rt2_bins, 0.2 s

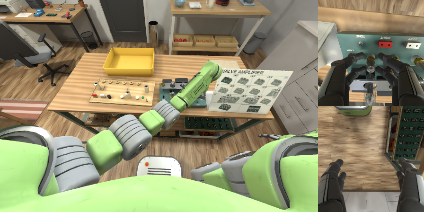R 217 -594 868, 0 0 -100, 100 3 0, 126, tips 18 -74 147, 18 74 147, -18 74 147, -18 -74 147. L 561 -229 879, 19 1 -98, -5 100 0, 29, tips 19 23 146, 18 -23 146, -18 -19 144, -18 19 145. Base. Camera 101 -1 1476, 52 2 -86, 4 -100 0

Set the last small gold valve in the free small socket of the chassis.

0 128 128 128 128 128 128 0 128 128 128 128 128 128 128 128 128 128 128 128 128 128 129 128 128 128 196 128 128 128 128 128 128 128 126 129 128 130 130 128 128 128
